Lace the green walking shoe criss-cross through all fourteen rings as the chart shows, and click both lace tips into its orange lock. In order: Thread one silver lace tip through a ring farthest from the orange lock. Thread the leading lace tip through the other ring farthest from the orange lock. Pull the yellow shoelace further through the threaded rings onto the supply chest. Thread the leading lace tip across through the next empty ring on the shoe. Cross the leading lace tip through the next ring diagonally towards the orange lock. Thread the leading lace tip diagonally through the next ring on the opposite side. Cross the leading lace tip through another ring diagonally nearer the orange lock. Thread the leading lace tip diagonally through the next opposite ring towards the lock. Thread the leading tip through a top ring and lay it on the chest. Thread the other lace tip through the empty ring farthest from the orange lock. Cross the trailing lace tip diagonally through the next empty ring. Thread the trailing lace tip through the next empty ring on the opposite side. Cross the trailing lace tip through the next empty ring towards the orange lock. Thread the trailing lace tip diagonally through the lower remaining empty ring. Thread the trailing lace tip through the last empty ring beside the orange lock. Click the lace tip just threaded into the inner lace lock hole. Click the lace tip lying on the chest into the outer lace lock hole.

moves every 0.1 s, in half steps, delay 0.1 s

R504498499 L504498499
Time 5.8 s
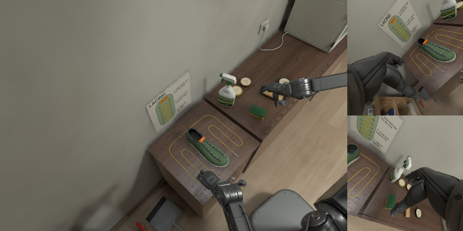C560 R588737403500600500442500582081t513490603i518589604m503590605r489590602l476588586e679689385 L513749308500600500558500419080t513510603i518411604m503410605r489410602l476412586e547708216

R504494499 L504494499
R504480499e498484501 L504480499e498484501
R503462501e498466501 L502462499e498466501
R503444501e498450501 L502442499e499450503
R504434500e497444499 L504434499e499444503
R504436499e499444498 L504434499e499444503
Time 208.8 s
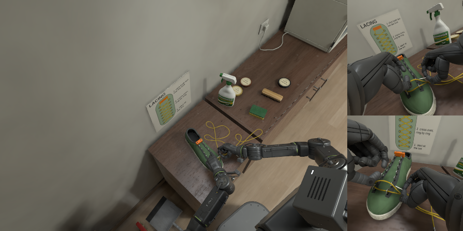C560 R532810360443579477447486583000t515532591i516543592m506537555r492535549l482534545e644772349 L524798351508586551553539425004t515473590i515448591m506464562r492466555l482467550e488771250

hold
hold
hold
R499500498 L499498498
R497500499
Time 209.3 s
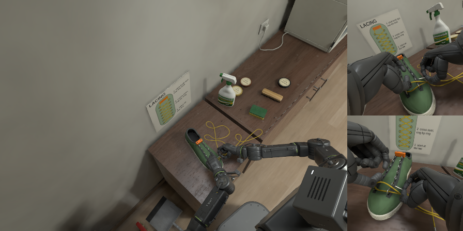C560 R532810360443579477447486583000t515532591i517543592m506537556r492534551l482534545e644772349 L524798351508586551553539425004t515473590i515448591m506464562r492466555l482467550e488771250

L499498498
hold
hold
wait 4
R499498498497500503500 L499504498496498495500
R499498496496498506500 L500508500490496491500e496494512
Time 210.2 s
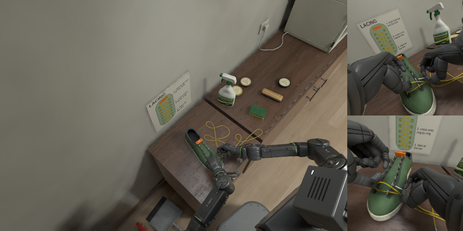C560 R531810360443579477447486583000t515532591i517543592m506537556r492534551l482534545e644773349 L524799351508586550553539425004t515473590i515448591m506464562r492466555l482467550e488771250

R493496492 L499512503484494487500e497492520
R489492487498496505500 L500516504482492486500e499494524
R483490483 L500516504482492486500
R480488482 L500514504484492487500
R483490485 L501508502
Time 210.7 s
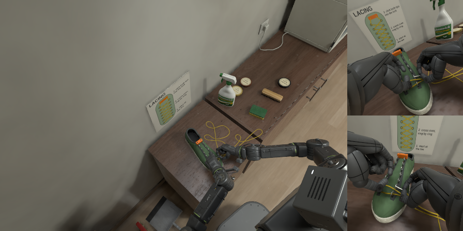C560 R528809358441577474446486583000t515532591i517543592m506537556r492534551l482534545e642773348 L523802352514590541560525424004t515473590i515448591m506464562r492466555l482467550e488770253

hold
hold
L501500497497500499500
hold
hold
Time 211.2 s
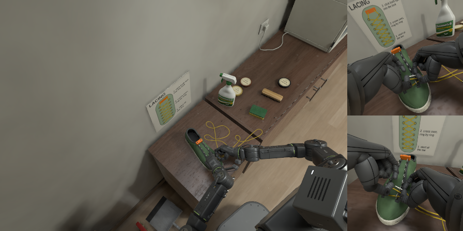C560 R527808357441577474446486583000t515532591i517543592m506537556r492534551l482534545e641774348 L523802352516591538561521424004t515473590i515448591m506464562r492466555l482467550e488770254

hold
hold
L501508504502500499500
L502516506
L504524509
L504524509
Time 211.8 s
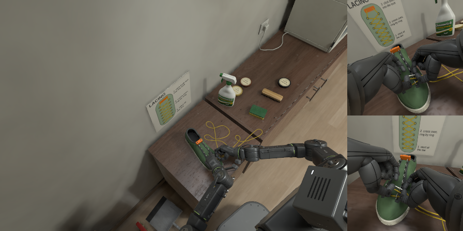C560 R527808357441577474446486583000t515532591i517543592m506537556r492534551l482534545e641774348 L524804353516591539562521424004t515473590i515448591m506464562r492466555l482467550e489771254

L503518507
L503508503
hold
Lt500498500i500502500
Lt500496500i501505500
hold
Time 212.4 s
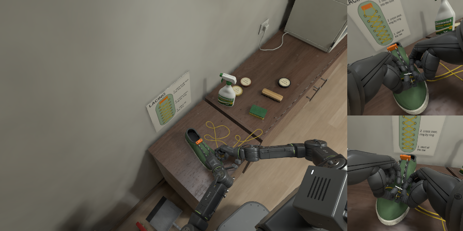C560 R527808357441577474446486583000t515532591i517543592m506537556r492535551l482534545e641774348 L524807354516591539562521424004t515472591i515449591m506464562r492466555l482467550e490772255

Lt500496500i501505500
Lt500502500i500505500
hold
Rt500503499m500499501l500500501 Lt500499499i500501499
Rt500501499i500499499m500499502r500500501 Lt501495498i501502498m500500498r500500498l501500499
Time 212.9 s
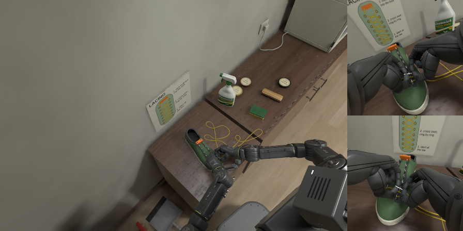C560 R527808357441577474446486583000t515532590i516543592m506537556r492534551l482534545e641774348 L524807354516591539562521424000t515471591i516456592m506464562r492466555l482467550e490772255

Rt500498500i499505500m500499504r500500503 Lm500500497l501500498
Rt500496500i499508500m499500505l500500501 Lt500495498i500503498r500500497
Rt500495500i499508500r499500503l500500501 Lm500500497l500500498
Ri499505500l500500501 Lt500497499m500500497r500500498l500500498
Rm500500501l500500501 Lr500500498
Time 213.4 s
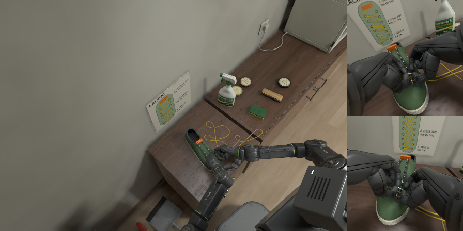C560 R527808357441577474446486583003t515528590i515551592m505536562r492534554l482534547e641774348 L524807354516591539562521424000t514468590i516456591m506464558r492466553l482467547e490772255

Rr500500501l500500501 Lm500500497r500500498l500500498
R502498499l500500501 Lr500500498
R509490501l500500501 L499498498495502504500
R515482505499500503500r500499501 L499496498488506509500m500499499r500499498l500499499
R517478506497500508500 L497494499482510515500
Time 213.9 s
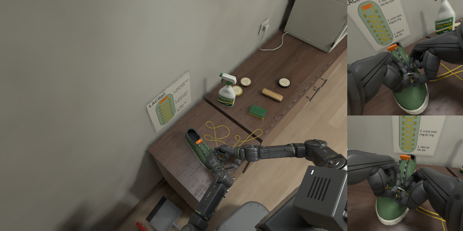C560 R528807357441576474446486583005t515526590i515552592m505536562r491534555l481534548e642773349 L524807354515591538561521424000t514468590i516456591m506464555r492467550l482467545e490771256

R517482506492500512500 L497492499476514520500
R515486505491500514500 L495490498473514524500e484470543
R513488506491500514500 L495490498469516525500
R510488505489500515500 L496490500469514525500t501496498r500499499l500500499
R510488505489500515500 L496490501469514525500
